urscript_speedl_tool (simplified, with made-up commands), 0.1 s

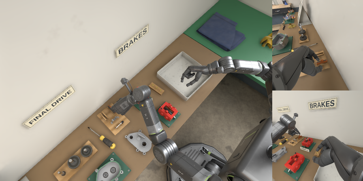R 264 909 521, -53 71 -47, -78 -18 60, 11, tips 15 28 124, 15 65 125, 6 44 75, -10 40 66, -22 39 60. L -128 982 419, -33 85 40, 68 -8 73, 10, tips 15 -29 124, 15 -64 125, 7 -44 74, -10 -40 66, -21 -39 60. Base. Camera 1904, -1 89 46, 100 1 0

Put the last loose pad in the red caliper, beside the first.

right: speedl(in_tool([0.000, 0.000, 0.000, 0.00, 0.00, 0.00]), a=5)
right: rq_move(225)
right: set_thumb([0.000, 0.000, 0.000])
right: set_index([0.000, 0.000, 0.000])
right: set_middle([0.000, 0.000, 0.000])
right: set_ring([0.000, 0.000, 0.000])
right: set_little([0.000, 0.000, 0.000])
left: speedl(in_tool([0.004, -0.005, 0.003, 0.00, 0.02, -0.08]), a=5)
left: rq_move(230)
left: set_thumb([0.000, 0.000, 0.000])
left: set_index([0.000, 0.000, 0.000])
left: set_middle([0.000, 0.000, 0.000])
left: set_ring([0.000, 0.000, 0.000])
left: set_little([0.000, 0.000, 0.000])
set_base([0.000, 0.000, 0.00])
